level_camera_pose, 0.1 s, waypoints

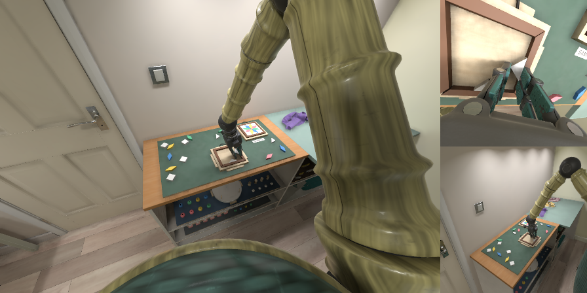R 93 589 585, 26 96 10, 90 -27 34, 22. Base. Camera 642, 0 68 73, 100 0 0
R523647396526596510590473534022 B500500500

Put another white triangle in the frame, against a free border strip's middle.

R523648396525596510589473535018
